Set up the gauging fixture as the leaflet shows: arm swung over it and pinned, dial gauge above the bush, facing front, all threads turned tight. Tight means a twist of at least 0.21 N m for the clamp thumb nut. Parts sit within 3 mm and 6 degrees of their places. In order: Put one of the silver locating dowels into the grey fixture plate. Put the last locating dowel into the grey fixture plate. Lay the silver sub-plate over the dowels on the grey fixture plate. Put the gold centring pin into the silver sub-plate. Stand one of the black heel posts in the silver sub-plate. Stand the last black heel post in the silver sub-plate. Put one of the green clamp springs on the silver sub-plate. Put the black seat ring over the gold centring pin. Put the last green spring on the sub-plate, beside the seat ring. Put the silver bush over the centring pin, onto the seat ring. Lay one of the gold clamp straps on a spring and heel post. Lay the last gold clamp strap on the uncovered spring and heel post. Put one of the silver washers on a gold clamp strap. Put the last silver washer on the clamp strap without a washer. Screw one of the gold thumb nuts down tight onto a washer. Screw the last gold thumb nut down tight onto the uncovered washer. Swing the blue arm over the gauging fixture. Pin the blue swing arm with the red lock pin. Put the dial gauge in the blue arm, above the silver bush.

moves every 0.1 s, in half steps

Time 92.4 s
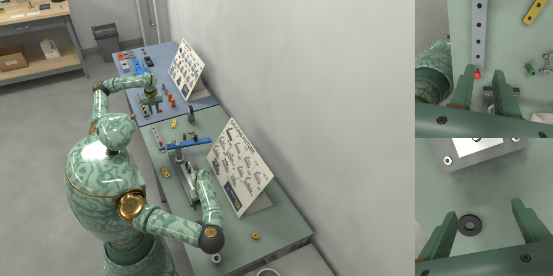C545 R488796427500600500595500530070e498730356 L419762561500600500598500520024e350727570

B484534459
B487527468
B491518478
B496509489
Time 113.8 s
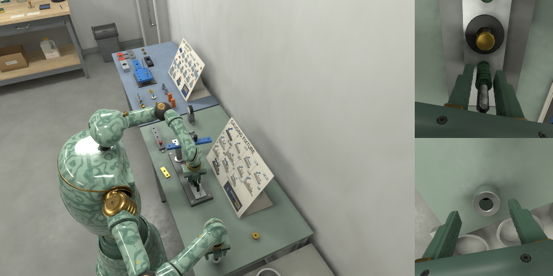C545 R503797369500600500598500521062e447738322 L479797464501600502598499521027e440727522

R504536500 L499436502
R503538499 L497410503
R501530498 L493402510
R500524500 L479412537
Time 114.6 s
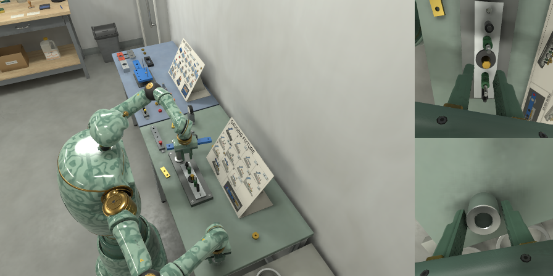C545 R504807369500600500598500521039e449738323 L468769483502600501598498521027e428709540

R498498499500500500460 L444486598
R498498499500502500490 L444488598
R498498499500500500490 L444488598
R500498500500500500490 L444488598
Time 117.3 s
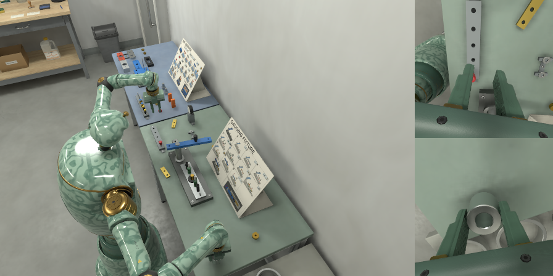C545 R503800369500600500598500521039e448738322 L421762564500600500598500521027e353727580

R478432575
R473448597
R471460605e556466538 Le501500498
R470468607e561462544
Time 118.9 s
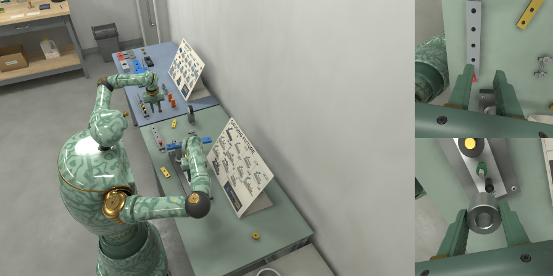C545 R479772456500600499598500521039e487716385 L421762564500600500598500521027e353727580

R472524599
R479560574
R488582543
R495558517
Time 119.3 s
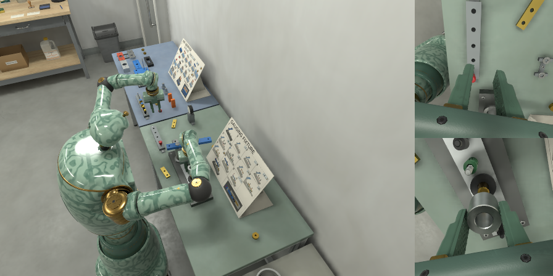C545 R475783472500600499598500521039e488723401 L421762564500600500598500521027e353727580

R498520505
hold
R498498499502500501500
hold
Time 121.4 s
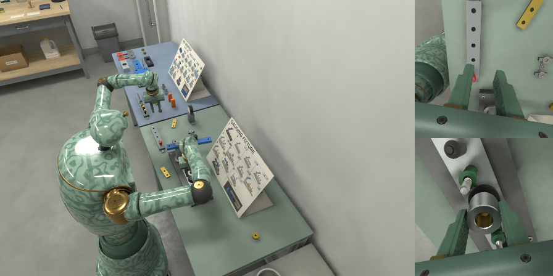C545 R475793473501600500598499521039e488728402 L421762564500600500598500521027e353727580

R498508499
R498510499
R498510499
R498508499
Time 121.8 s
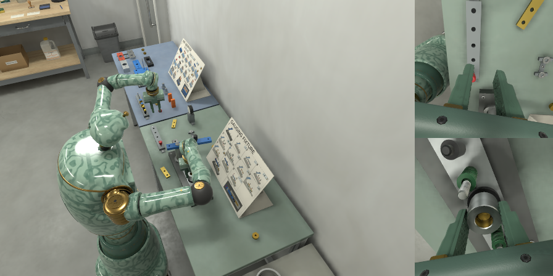C545 R475796473501600500598499521039e489730403 L421762564500600500598500521027e353727580

hold
R498500499499500502510
R498500499499500502509
hold
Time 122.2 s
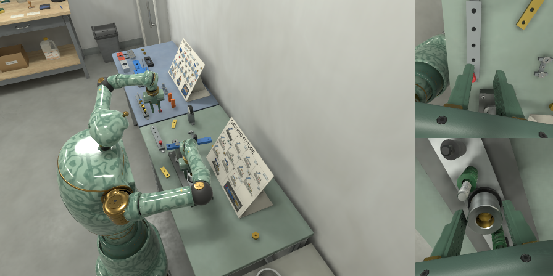C545 R475796473500600499598500521048e489730403 L421762564500600500598500521027e353727580

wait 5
R501498498
R503498499
hold
hold
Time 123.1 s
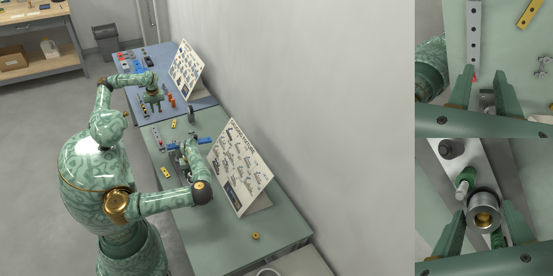C545 R475796473500600499598500521048e489730403 L421762564500600500598500521027e353727580

R498470499 L509500454502496501519
R499440497501498498500 L518500410504492502500e545462498
R506420481500492500500 L521500389505490502500
R512416464500486500504 L520498386504490502500
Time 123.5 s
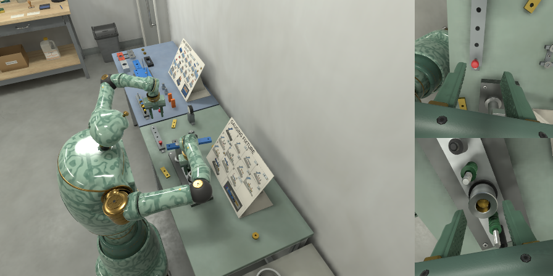C545 R475785471501600500597499523048e488724400 L424762549499600502597500526046e361721580

R520426439500486500500 L521500387502490501500
R527444418500488500500 L520500389502490501500
R535458406499488502500 L521500387504490502500
R539468401497488501500 L522500385504490502500
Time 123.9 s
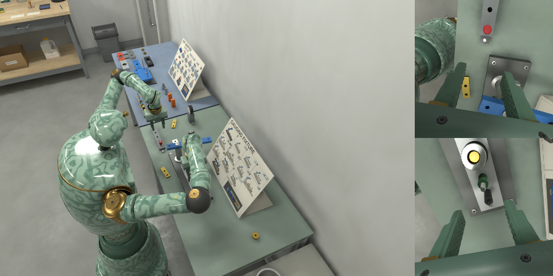C545 R481772456501600500594499533052e486716383 L429762526498600506594500533046e380709575

R546482405498488499500 L521502387502490501500
R555494410498488499500 L518508390502490501500
R565508417497488501500 L518524394502490501500
R573520423499488502500 L519544403502488501500
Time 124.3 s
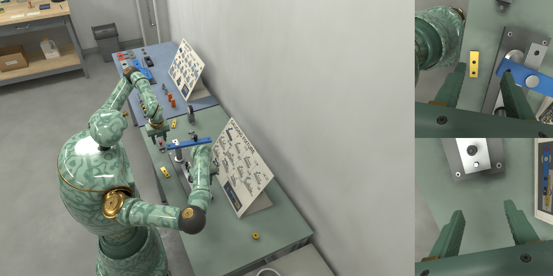C545 R493771437501600500591499541052e482716365 L433765503496600509592500540046e402700561

R578532432500486500500 L514572428504488502500
R579538439498488499500 L508594453504488502500
R580542443498488499500 L502606477502488501500
R581542444498488499500 L499610493502488501500
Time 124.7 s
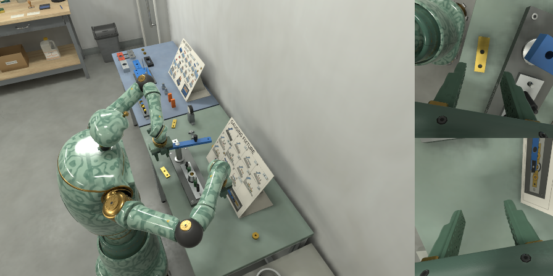C545 R510778423500600501587500550052e479720357 L436783492494599512588500548046e419706551

R582544442498488499500 L498612499502490501500
R581544444498488499500 L498604499502492501500
R581544444500488500500 L498566499
R581542444501488498500 L498524499500498500500
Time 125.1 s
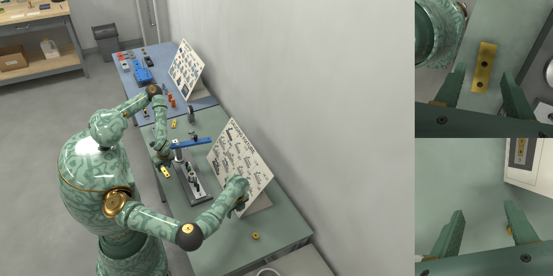C545 R527787411499600500582501557052e480725356 L435804492492599513585500553046e426719548

R581544444499490497500
R581548444499490497500
R575556448498488499500
R566560455500486500500
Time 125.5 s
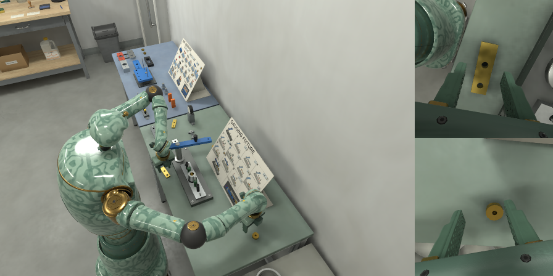C545 R544797399499600500577500564052e483731362 L435804492492599513585500553046e426719548

R538540473499490497500
R513514490499496497500
hold
hold
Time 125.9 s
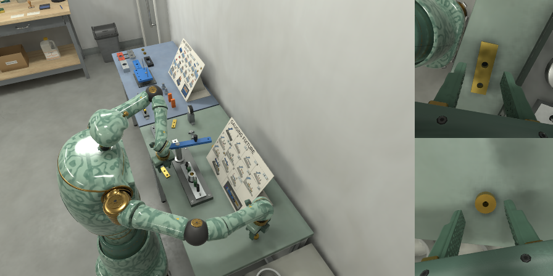C545 R549802396500600500574500567052e485734365 L435804492492599513585500553046e426719548

hold
hold
L500516500
L500534500
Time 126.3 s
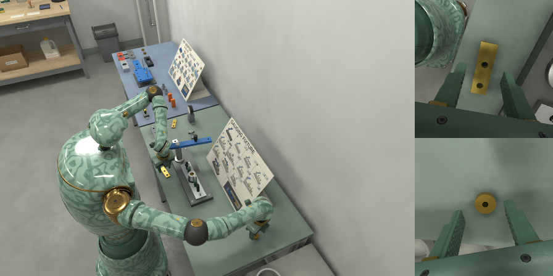C545 R549802396500600500574500567052e485734365 L435805492492599513585500553046e426720548

R500500500 L500536500500498500500
L500526500
L498514499
hold
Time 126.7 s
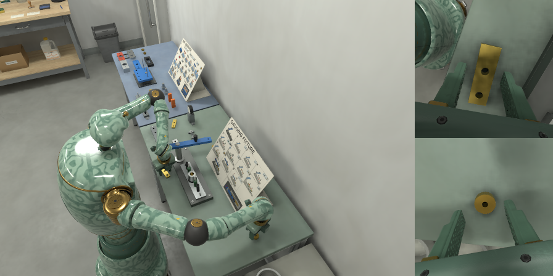C545 R549803396500600500574500567052e485734365 L435811492491599513584500554046e428725548

hold
L500498500500500500460
L500498500500500500460
L500498500500500500469
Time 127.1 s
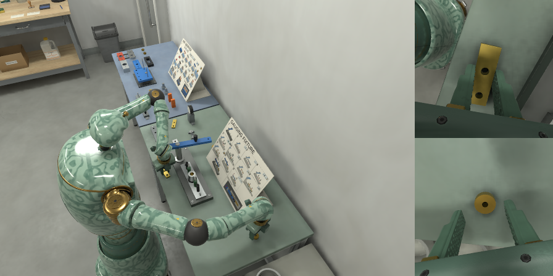C545 R549803396500600500574500567052e485734365 L436811492491599513584500554024e428725548

hold
hold
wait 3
L504468491500504500500
L513438480500506500500
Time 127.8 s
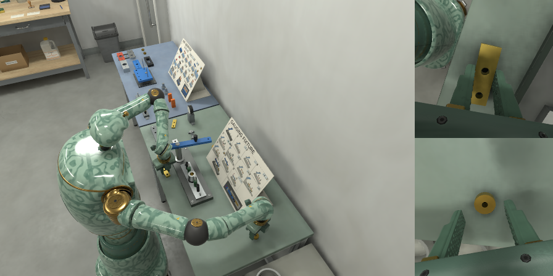C545 R549803396500600500574500567052e485734365 L436807491492599513585500552024e428723547

L525428458500506500500
L537432440500506500500
L545436432500506500500e523464438
L546438431500506500500e522472440
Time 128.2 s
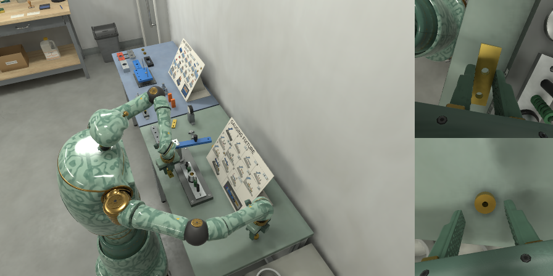C545 R549803396500600500574500567052e485734365 L445793478492599514587500549024e431713537

L546438431
L548440431499506497500
L556444437499508497500
L565450446500508500500
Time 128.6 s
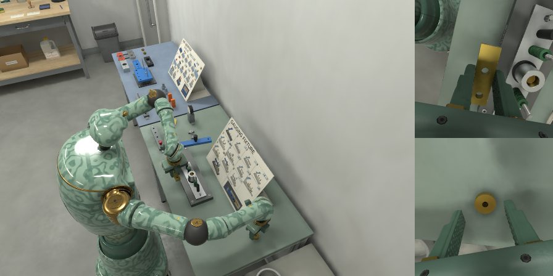C545 R549803396500600500574500567052e485734365 L455782466493599514589500545024e434708523

L582460464500508500500
L591476481499508497500
L592504499499508497500
L585522511499508497500
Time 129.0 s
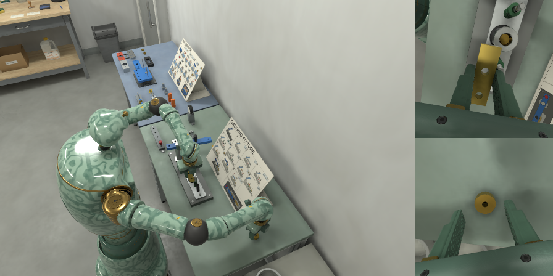C545 R549803396500600500574500567052e485734365 L473777461493599514592501540024e438711513

L552520512
L517508505
hold
hold
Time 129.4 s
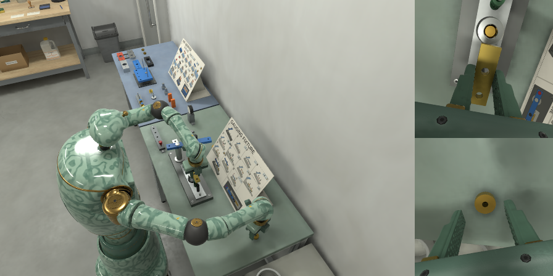C545 R549803396500600500574500567052e485734365 L480779462494599514592500538024e439715511

L499502502
L499504502501500498500
L497508501
L496508498502500496500
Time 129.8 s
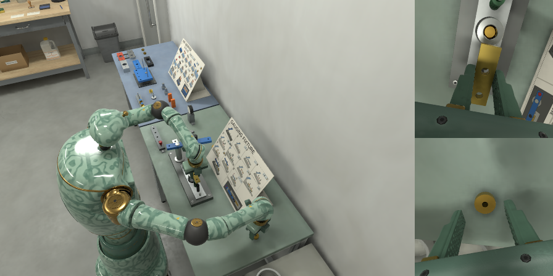C545 R549803396500600500574500567052e485734365 L480781462495599515592499538024e439716511

L498508499
L498506499
L497506501
L500506500
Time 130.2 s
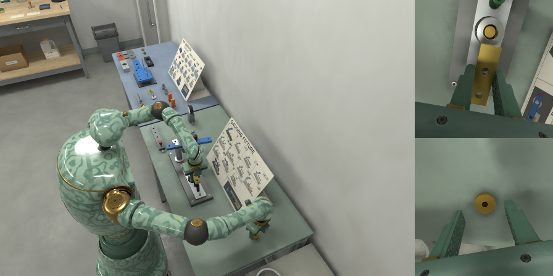C545 R549803396500600500574500567052e485734365 L480782462497599515592497538024e440717511

L498508499
L498508499
L498508499
L498510499
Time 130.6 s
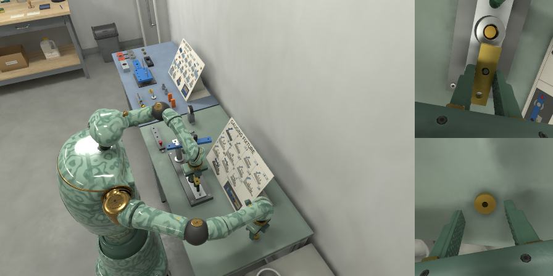C545 R549803396500600500574500567052e485734365 L480785462496599515592498538024e440718511

L498510499
L498510499
L497508501
L497506501
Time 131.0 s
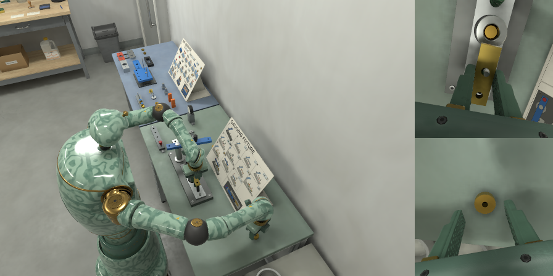C545 R549803396500600500574500567052e485734365 L480787462496599515592497538024e440719511

L497504501
L498506499
L498508499
L496508498
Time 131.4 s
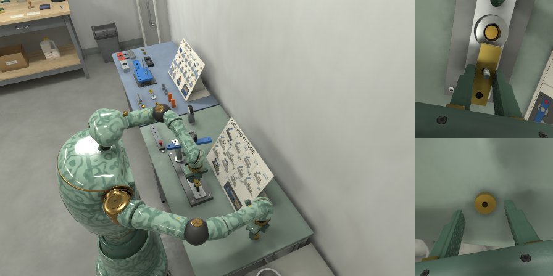C545 R549803396500600500574500567052e485734365 L480789462496599515592498538024e441721511

hold
L496502498
hold
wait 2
L498500499
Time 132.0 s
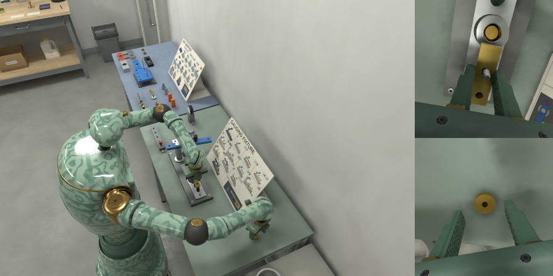C545 R549803396500600500574500567052e485734365 L480790462497599515592497538024e441721511

hold
hold
L498500499
L498502499
hold
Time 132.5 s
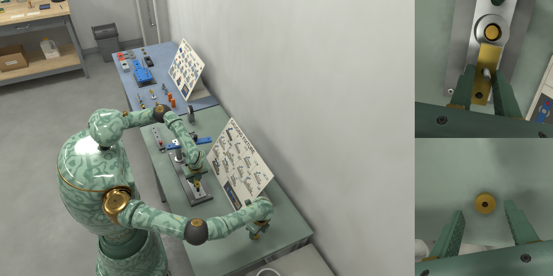C545 R549803396500600500574500567052e485734365 L480790462496599515592498538024e441721511

L496502498500500500510
L496502498500500500508
hold
L499498502
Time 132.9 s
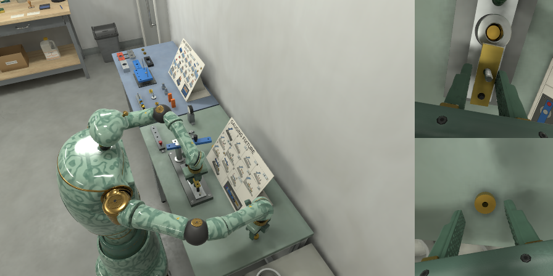C545 R549803396500600500574500567052e485734365 L479791462496599516593498538032e441722511

hold
hold
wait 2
L500462500498502499500
L498428505498504499500
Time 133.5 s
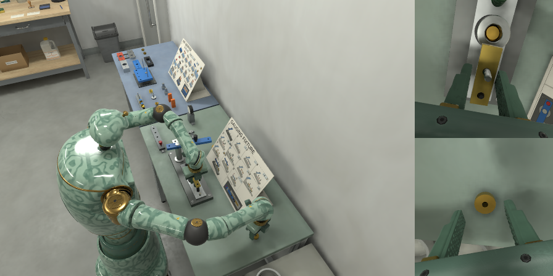C545 R549803396500600500574500567052e485734365 L479790462496599515593498538032e440720512

L482422531498508499500
L465436559496512498514
L455452583496510498500
L449468591497508501500
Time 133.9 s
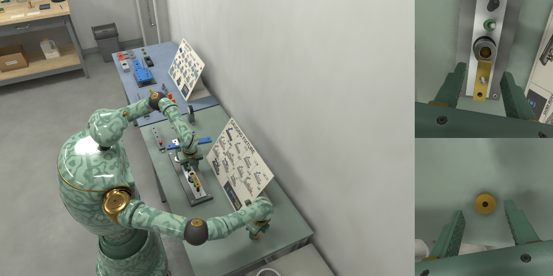C545 R549803396500600500574500567052e485734365 L474774473499599513595497531046e435711526

L445476594499508502500
L445480594499508502500
L447480595497508501500
L447480595497510501500
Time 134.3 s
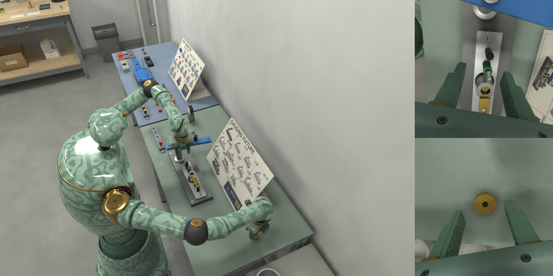C545 R549803396500600500574500567052e485734365 L462769493500599511597497525046e423708547

L447482597499510502500
L447484597499508502500
L450490598497508501500
L456498601497508501500
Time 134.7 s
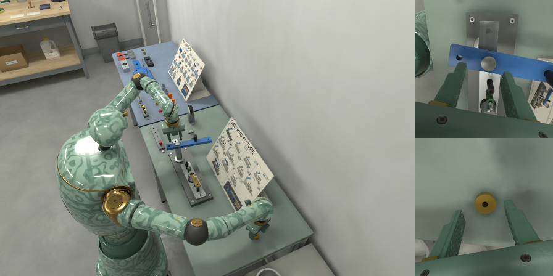C545 R549803396500600500574500567052e485734365 L451766513501600508598498519046e405710564

L464512602499510502500
L470522603499510502500
L477534601497510501500
L484544600497508501500
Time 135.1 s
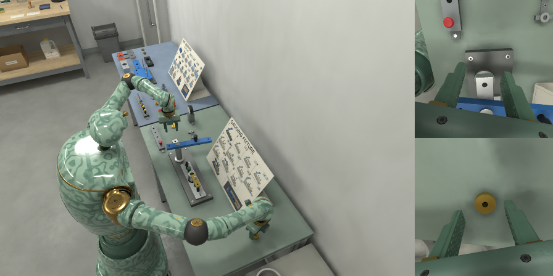C545 R549803396500600500574500567052e485734365 L445770534501600506599498511046e388719576

L489550600499508502500
L492550597500508500500
L492552597498508499500
L490552596498508499500
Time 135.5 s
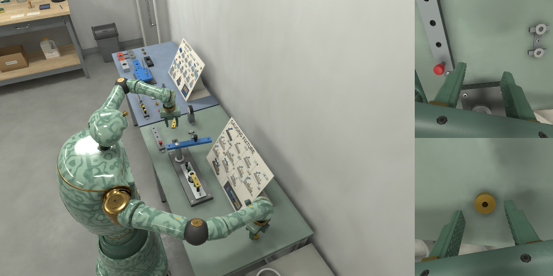C545 R549803396500600500574500567052e485734365 L443781555501600503600499505046e376729580

L491552599498510499500
L492552597500510500500
L492554597500508500500
L491556594498506499500
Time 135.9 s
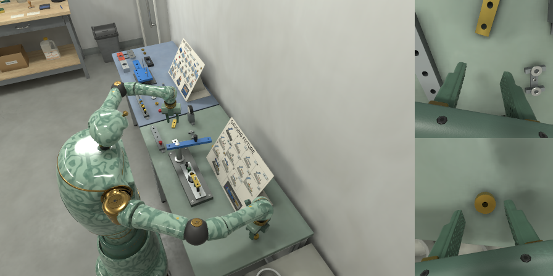C545 R549803396500600500574500567052e485734365 L441792575500600502600500498046e369736581

L492562588498508499500
L493564576498510499500
L495542546
L499516517
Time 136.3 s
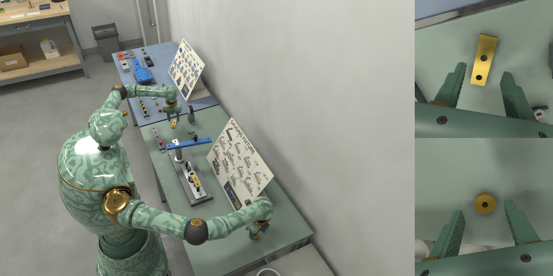C545 R549803396500600500574500567052e485734365 L440804590500600499600500493046e369741581

hold
hold
L498500499
hold
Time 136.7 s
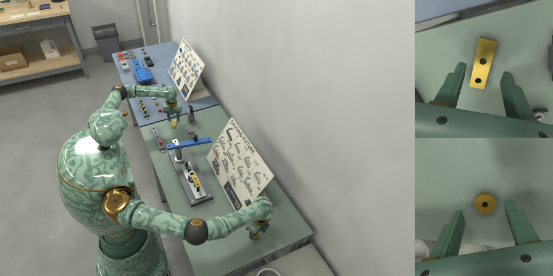C545 R549803396500600500574500567052e485734365 L440804591500600500600500493046e369741581

L498510499
L496526500
L494534499
L496532500
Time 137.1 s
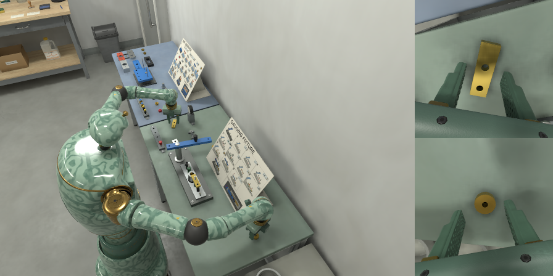C545 R549803396500600500574500567052e485734365 L439809591500600500600500493046e369742581

L498522499
hold
hold
L498498499500500500460
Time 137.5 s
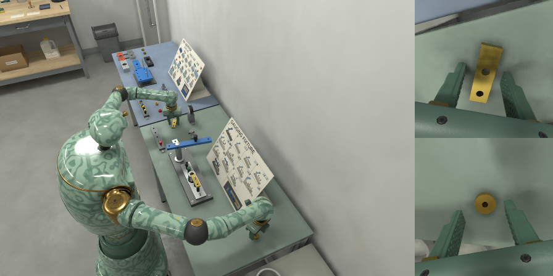C545 R549803396500600500574500567052e485734365 L439811591500600500600500493046e369743581

L498498499500500500460
L498500499500500500466
hold
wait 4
L499476497500512500500
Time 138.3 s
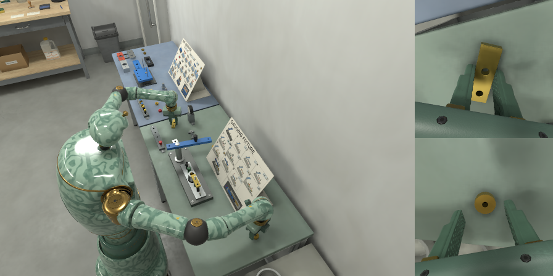C545 R549803396500600500574500567052e485734365 L439811590500600500600500492024e369743581

L500452489500528500500
L504440467500540500500
L504442441500548500500
L506442422500548500500
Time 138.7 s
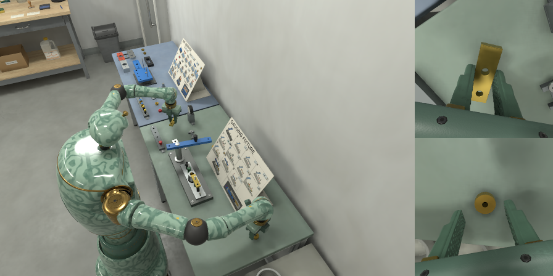C545 R549803396500600500574500567052e485734365 L440799582500600500593500462024e368740581

L506440411500544500500
L507440409500546500500e520476500
L508442412499552502500
L507444414497554501500
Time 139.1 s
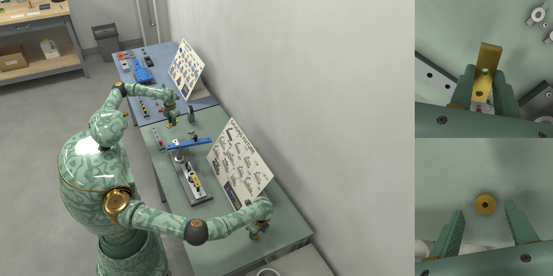C545 R549803396500600500574500567052e485734365 L441789565500600501577500436024e371736581

L506444411498554499500
L506442411498556499500
L506442411499556502500
L508444412499554502500
